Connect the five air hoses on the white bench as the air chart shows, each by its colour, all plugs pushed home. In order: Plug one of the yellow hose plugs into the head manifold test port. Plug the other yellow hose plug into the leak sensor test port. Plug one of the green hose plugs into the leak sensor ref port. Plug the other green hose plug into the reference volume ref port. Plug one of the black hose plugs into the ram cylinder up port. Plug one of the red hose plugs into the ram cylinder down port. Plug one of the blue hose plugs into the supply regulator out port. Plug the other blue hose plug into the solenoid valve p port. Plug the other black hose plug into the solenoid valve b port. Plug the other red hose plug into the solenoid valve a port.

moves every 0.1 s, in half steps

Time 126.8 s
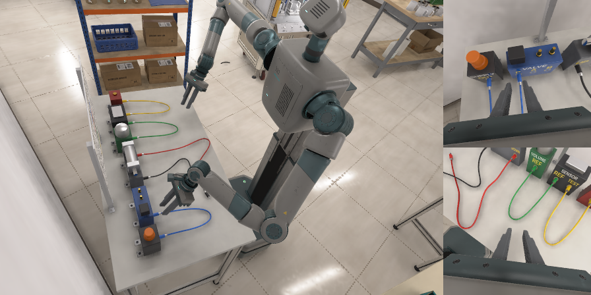C550 R491760531468587463424500565029e536651620 L481766375453586481463500593030e586726347

R499504347498456501500 L619464453502508499500
R499504347498454501500 L625480441501508497500
R499504349498452501500 L628488438499508498500
R498502350500450500500 L627492436499510498500
R502504350500448500500 L627494436500510500500
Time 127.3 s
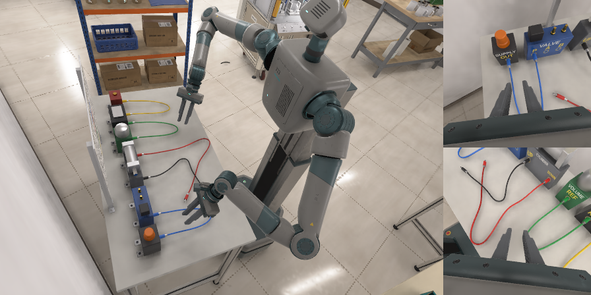C550 R490762497483587454406500535029e517669607 L508761363453587484469500595030e609721333

R510504352500448500500 L627494436502510499500
R523504355498448501500 L627494436502510499500
R537504357498450501500e413552387 L628494438501510497500
R552504361498450501500e418546382 L626494438499510498500
R561506365501450502500e421542374 L626492438500510500500
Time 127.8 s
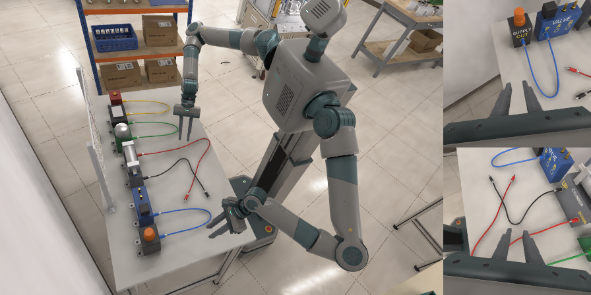C550 R496763468500587451400500500029e499681586 L533761350452587488476500597030e638703320

R569506368500450500500 L626494438500510500500
R570506370500452500500 L625492437500510500500
R573506371498454501500 L624492439500510500500
R571506372498456501500e450532353 L624492439501510497500
R563504391498464501500e460522368 L607492450501510497500
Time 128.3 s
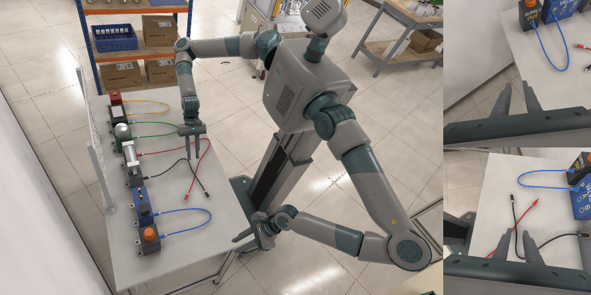C550 R509765444515587453405500470029e487689559 L556760339451587490481500598030e658667311

R547502419500474500500e473514400 L580494463
R532502447500482500500e484510430 L556496477
R525500461500486500500e490508447 L544496485
R522502467500490500500e493508454 L539494485500504500500e504452503
R522500467500490500500e494508456 L538494486e515464508
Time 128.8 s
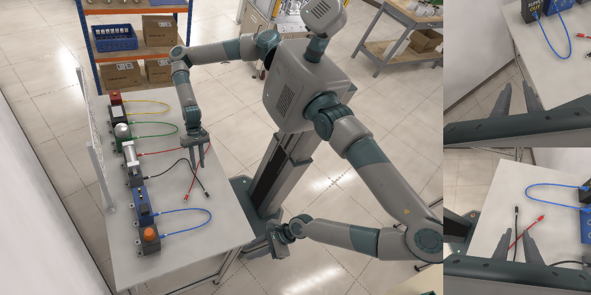C550 R516765431521587456410500457029e483692543 L568759333452587493485500599030e657644308

R521502465498490501500e494506456 L537496484e525476510
R521504465498490501500 L539498483500502500500e530482512
R524508462500490500500 L542496482e534482515
R525512461500490500500 L547496482e539480516
R526514458500490500500 L548496481500502500500e540480518
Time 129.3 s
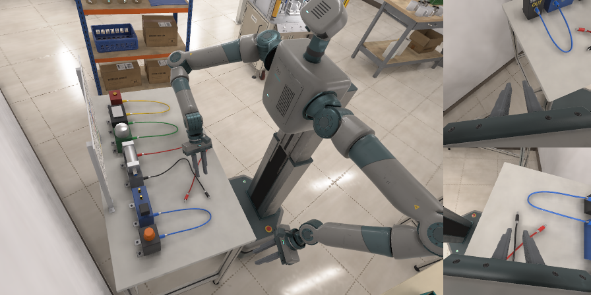C550 R520767423524587457413500450029e482693533 L576759329451587494486500599030e663639311

R526518458500490500500 L551496477e541480520
R524526462500490500500 L551498477500502500500e538480519
R521528470 L546496480e536482518
R515522481498496501500 L532498489
R507512492
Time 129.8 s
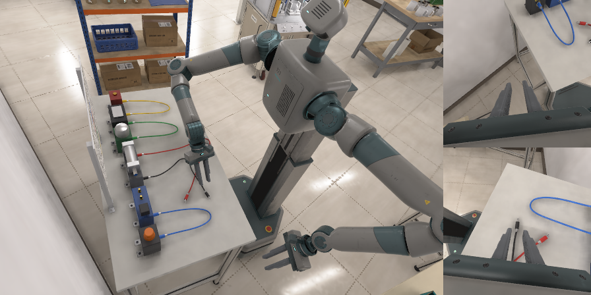C550 R525772416527587459416500445029e483697524 L585759324451587494487500599030e671635315

hold
hold
hold
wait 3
R503498505 L501496506
hold
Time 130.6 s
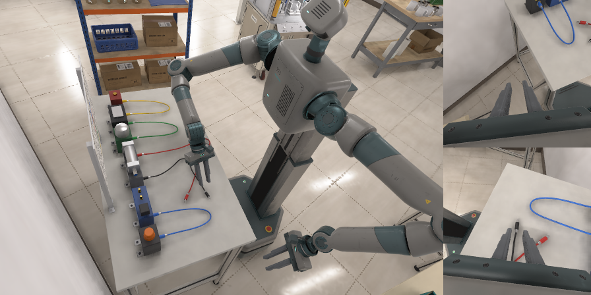C550 R525773415527587458416500445029e483697524 L585759324451587494487500599030e671634315

hold
hold
R501498502
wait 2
R508512489
R515530477
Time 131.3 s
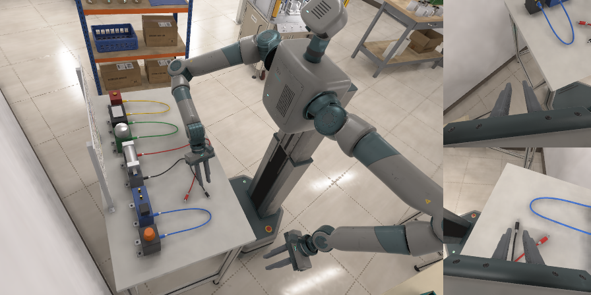C550 R525773415527587458416500445029e483698524 L585758324451587494487500599030e671634315

R524554466
R524570464
R520562472500498500500
R513544485
R505524496
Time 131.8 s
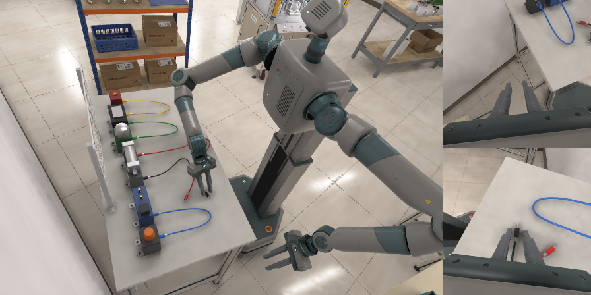C550 R529785409528587459417500444029e488705516 L585758324451587494487500599030e671634315

R502514499500500500482
R501512502
R501514502
R501514502
hold
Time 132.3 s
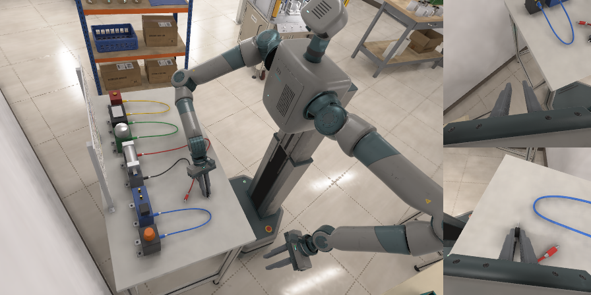C550 R529787409528587459417500444014e489706516 L585758324451587494487500599030e671634315

hold
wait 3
R502484504500502500493
R501462502500504500493
R498436501500516500493
R492422502500530500500
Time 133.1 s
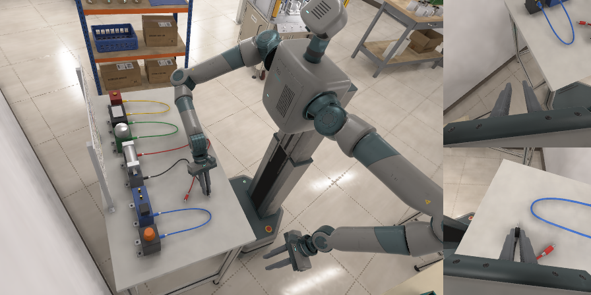C550 R529782408527587458415500447012e488705517 L585759324452587494487500599030e671634315

R486424503498542501500e494492521
R476432501498548501500
R468446498498550501500
R458456496500550500500
R454468496500550500500
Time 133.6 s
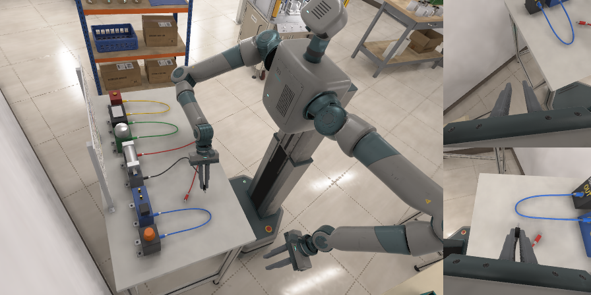C550 R523769408511587451402500479012e488705521 L585758324451587494487500599030e671634315

R449476496500550500500
R449486496500550500500
R449492496500550500500
R450496498499550503500
R449496496499550503500
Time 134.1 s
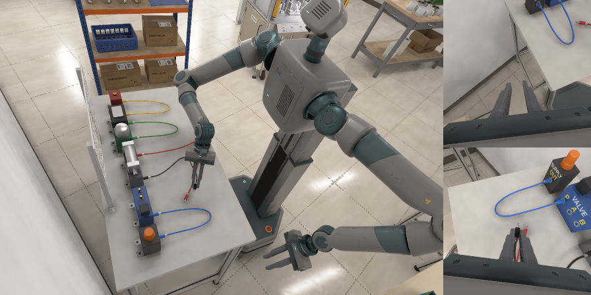C550 R512767407494587451401500513012e491710521 L585758324451587494487500599030e671634315

R450498498499550503500e516522483
R449496496500550500500
R450498498500550500500
R450498498500550500500
R452498497501550502500
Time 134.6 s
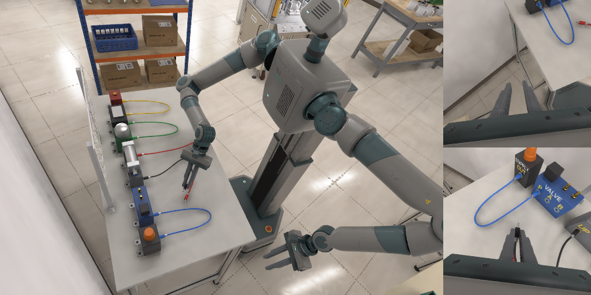C550 R502767405478587456411501546012e494714518 L585758324451587494487500599030e671634315

R451498495501550502500 L502498504
R449498496501550502500
R447498497499550503500
R443500497498550501500
R443504497500550500500
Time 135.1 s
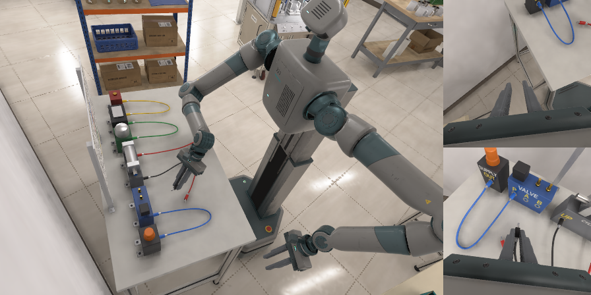C550 R491767404464587466432500574012e498718510 L585758324451587494487500599030e671634315

R440508496500550500500e505494451
R439514494501548502500e494480447
R438524492501544502500e486472449
R445534492500538500500e486472453
R454540492500526500500e484470463
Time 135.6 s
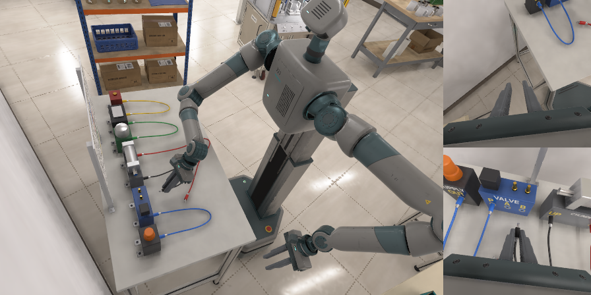C550 R479772402455587480458500591012e498716501 L585758324451587494487500599030e671634315

R468542493e483472475
R479530499e487478486
R491516500498502501500e492488493
hold
hold
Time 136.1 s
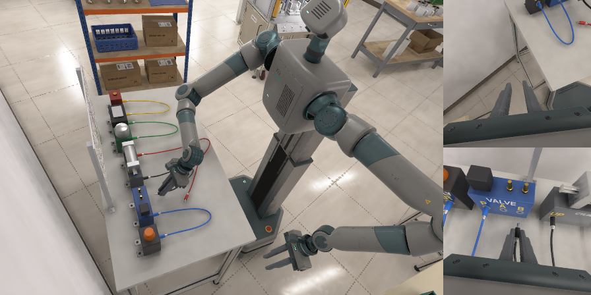C550 R475777401454587481462500593012e496712498 L585758324451587494487500599030e671634315

hold
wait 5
R486498498
R471498492
R463498487
R462498485
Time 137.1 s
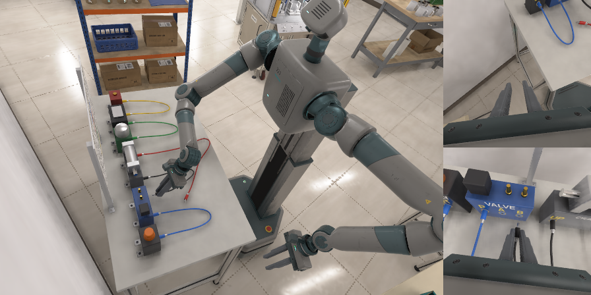C550 R473777400454587481462500593012e495711497 L585758324451587494487500599030e671634315

R468496489
R476496492
R482496495
R486496498
R488496499
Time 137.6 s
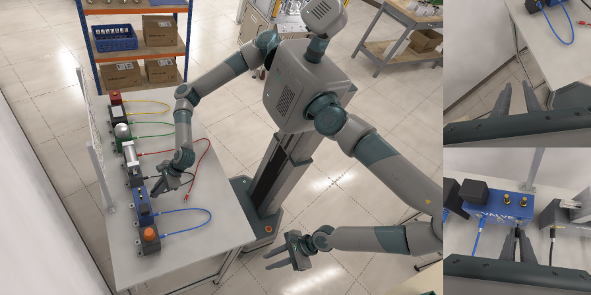C550 R467777398454587481462500593012e495709495 L585758324451587494487500599030e671634315

hold
R493496499499500503500
hold
hold
R485496496
R477496494497500504500
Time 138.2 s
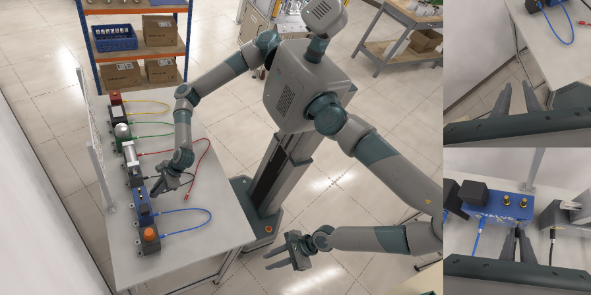C550 R467777398454587482462500593012e495709495 L585758324451587494487500599030e671634315

R472494494
R471494492498500505500
R471494492
hold
R480494496496500506500
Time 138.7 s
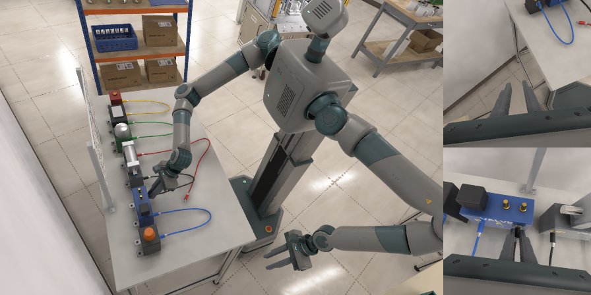C550 R465777397455587482462500593012e494708493 L586758324451587494487500599030e671634315

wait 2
R488496499497500504500
R498498501
R504498503499500503500
R506498504
R507498505
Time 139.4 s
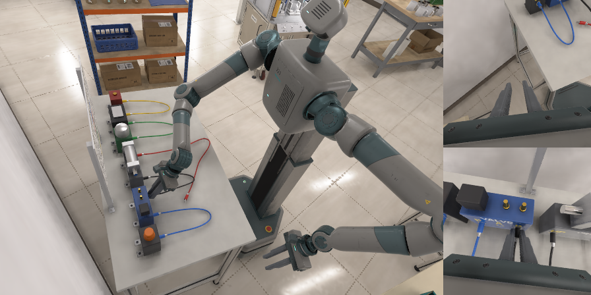C550 R465777397454587482462500593012e494709494 L585759324452587494487500599030e671634315

hold
hold
hold
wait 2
R502496504500500500500
hold
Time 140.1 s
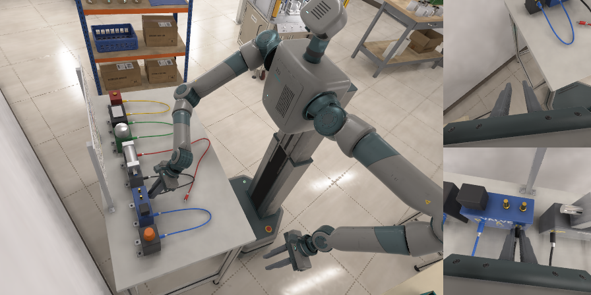C550 R465777397454587481462500592012e494709494 L585758324452587494487500599030e671634315

hold
hold
R502498504500500500517
hold
hold
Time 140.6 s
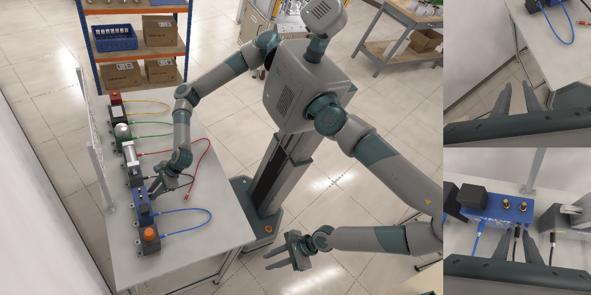C550 R465777397454587481462500592029e494709494 L585758324451587494487500599030e671634315

R502498504
R506492504
R515474508
R526452512500496500500
R540432518500484500500
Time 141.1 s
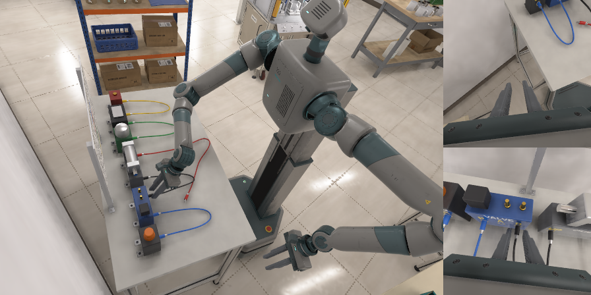C550 R467773398454587481461500592029e494708495 L585758324451587494487500599030e671634315

R552426524500470500500
R562440527500462500500
R571462532500456500500
R574482533500456500500
R573492531499454498500
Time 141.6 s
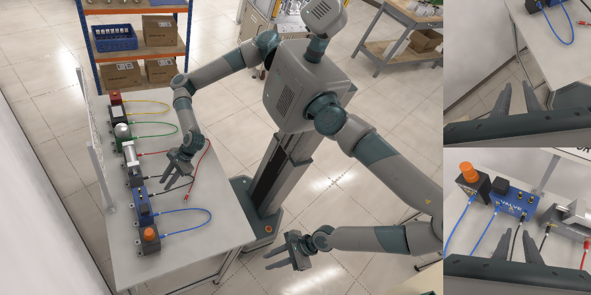C550 R478764402459586470440500580029e489705506 L585758324451587494487500599030e671634315

R573500531499454498500
R571504532499454498500e488490553
R571504532500454500500
R573504531500454500500
R576506532500456500500
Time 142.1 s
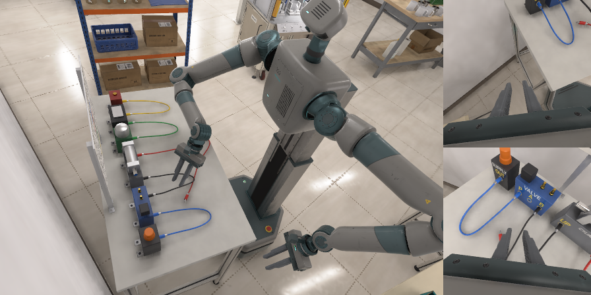C550 R494765409472586458416500554029e487704517 L585758324451587494487500599030e671634315

R578512531499456498500
R577520525499458498500
R567530518500464500500e503502519
R546538504500474500500
R527536496500484500500
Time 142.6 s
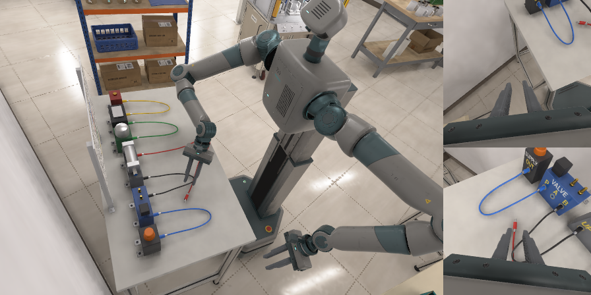C550 R507770412483586452405499532029e487704523 L585758324451587494487500599030e671634315

R513526494
R505512497
hold
hold
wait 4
R498498501
